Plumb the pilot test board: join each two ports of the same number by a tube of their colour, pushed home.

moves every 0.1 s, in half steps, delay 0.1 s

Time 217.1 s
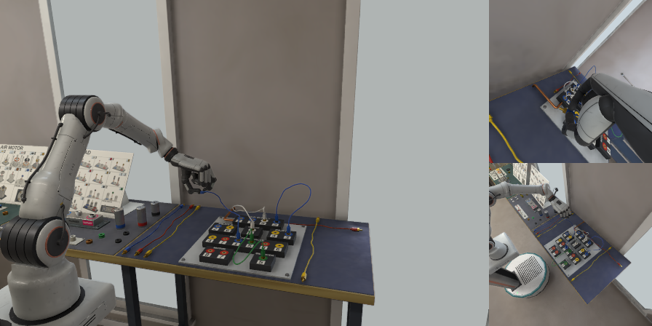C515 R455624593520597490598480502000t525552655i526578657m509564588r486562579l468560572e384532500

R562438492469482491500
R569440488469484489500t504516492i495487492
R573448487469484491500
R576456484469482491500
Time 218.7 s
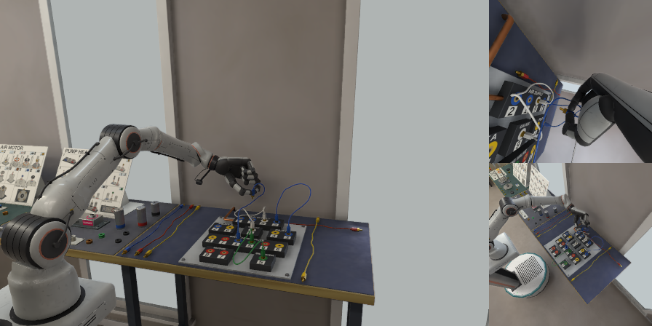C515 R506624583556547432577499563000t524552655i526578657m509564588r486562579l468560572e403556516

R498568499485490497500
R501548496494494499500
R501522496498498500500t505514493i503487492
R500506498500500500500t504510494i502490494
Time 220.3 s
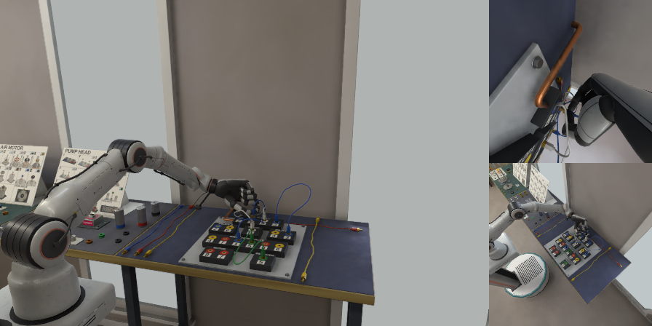C515 R506644584563534430572509569000t524551655i526578658m509564588r486562579l468560572e404568521

R498506499
hold
R500502498
Rt501511495i502490494
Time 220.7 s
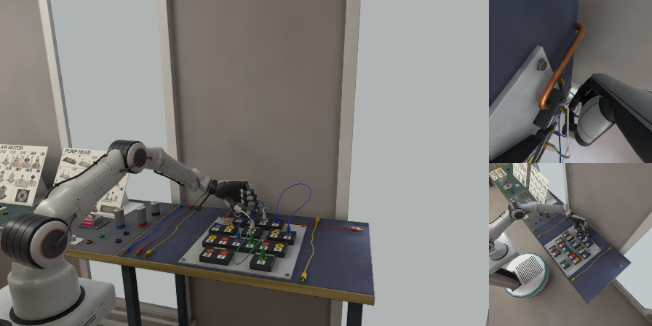C515 R506645584563534430572508569000t524551655i526578658m509564588r486562579l468560572e404568521

Rt502512494i503488493
Rt502517492i503484491m500499501r500499501l501500501
R499502496t504526486i505476484m500499502
R497506495t506535478i507468475
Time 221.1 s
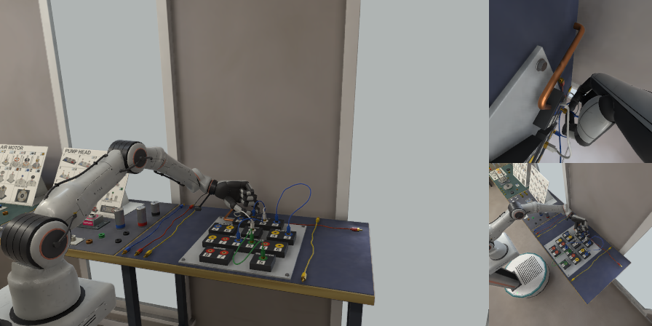C515 R506645584563534430572508569000t524551655i526578658m509564589r486561580l469559572e404568522

R497508495
R497512495m500501499r500500499
R496516493i508467475
R496518493
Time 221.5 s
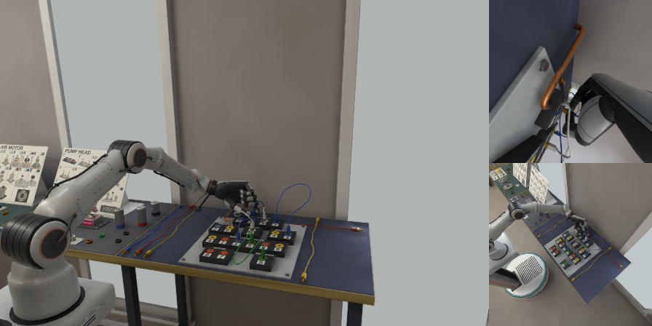C515 R506645584563534430572508569000t524553655i526578658m509564590r486561580l469559573e404568522

hold
hold
R496516493
R496518491
R496520491
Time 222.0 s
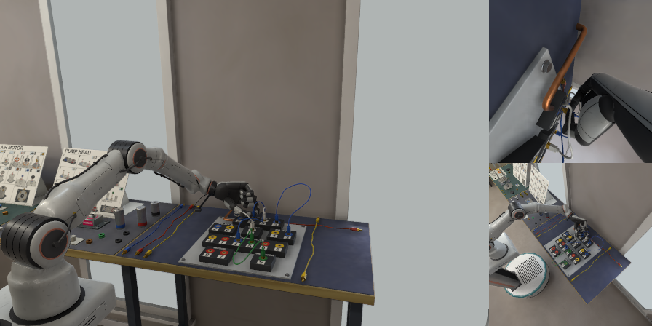C515 R506646584563534430572507569000t524553655i526578658m509564589r486561580l469559573e404569522

hold
hold
hold
hold
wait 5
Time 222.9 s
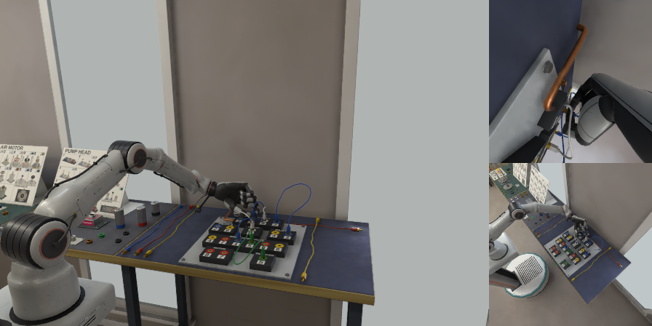C515 R506646584563535430572507569000t524553655i526578658m509564589r486561580l469559573e404569522

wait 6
R499506494t506533478
R499498496t504524486i505477484m500500503r500499502l501499502
R500496498t502506495i502496494m500498509r500499506l501497507
R499494496500500502500t501494499i499508498m500496512r500498508
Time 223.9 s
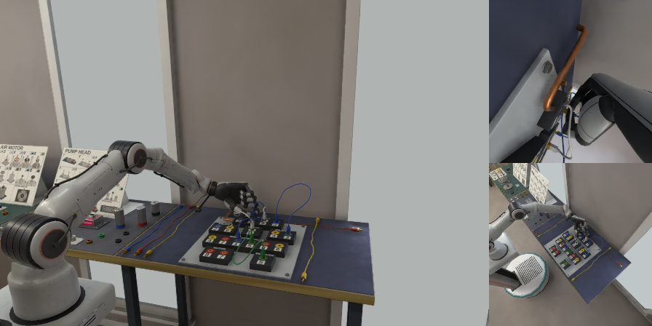C515 R506646584563535430572508569000t524553655i526578658m509564590r486560580l469559573e404569522

R499490496512502509500t500492499i498510499m499499511
R501486496525502517500t500491501i498509501m499500507l500500502
R504482493529502520500t500496501i499504501r500500503l500500502
R504480491532502521500t500500501i500500501m500500502l500500502
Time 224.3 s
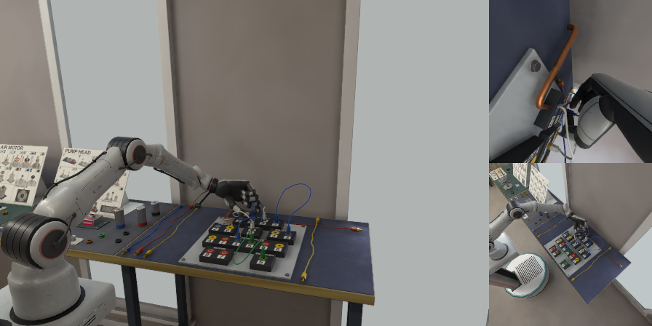C515 R506645584559544433572507569008t524546654i525588656m509562603r486559588l469556580e405564519

R503478493532502523500i500499500r500500503l501500502
R503478493532502521500t500501500r500500503l501500502
R503482493527500518500l501500502
R501484494522500515500r500499502
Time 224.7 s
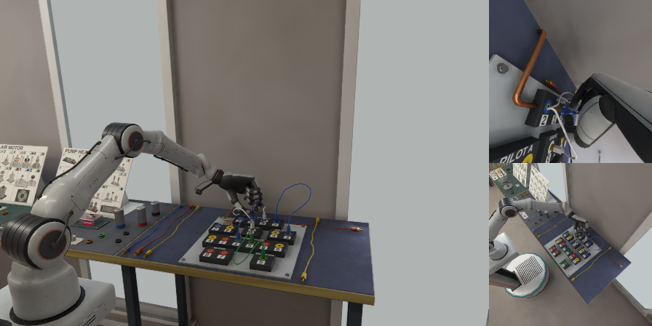C515 R506643583550567445573502569008t524546655i525588657m509561605r486559591l469556582e406552511

R501488496515502511500l500499501
R501492498r500499501
R500496498502500501500
hold
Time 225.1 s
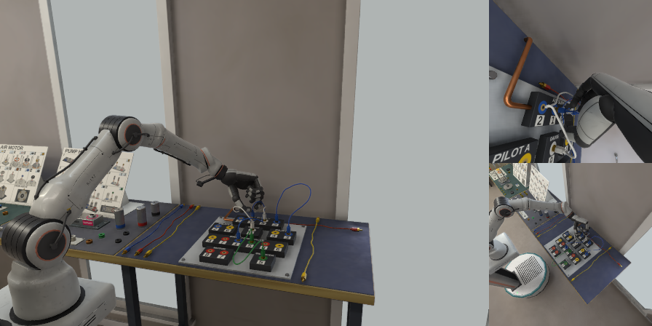C515 R506641583544577453573500569008t524546655i525588657m509561605r486558594l469555584e407547507

hold
hold
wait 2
R498496499t500505500i501495500
R496494499
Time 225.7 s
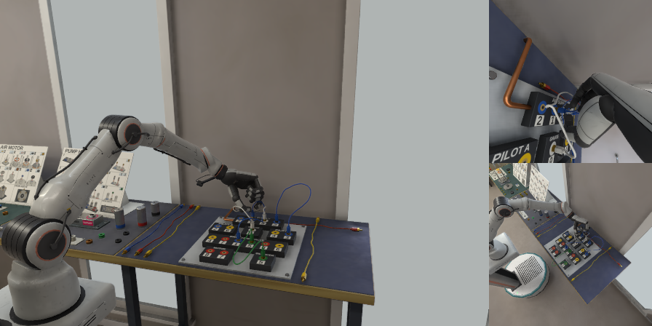C515 R506641583544577454573500569008t524546655i525588657m509561605r486557594l469555584e407547506

Ri501495500
R498498499t500503500i500495500
R498504499i500495500
R498508499t500503500i500495500
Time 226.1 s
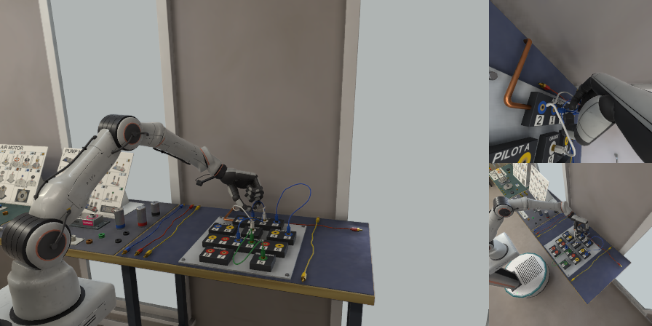C515 R506641583544577454573500569000t525551655i526582657m509562605r486557594l469555584e406546506

R500508498t500504500i501495500
R500506498t500504500i501495500
R499506496t500504499i500499499
R499508496t500504500
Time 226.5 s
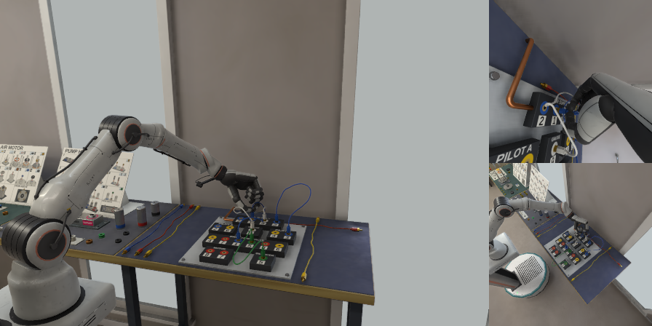C515 R506642583544577454573500569000t524555655i526578658m509562605r486557594l469555584e406547507

R499512496t501505497i501493496
R499516494t504516491i504480489m500500496r500500497l501501497
R499518494t506527483i507470479r500500496l501501496
R498522492t507530481i508468476m500500495r500500496
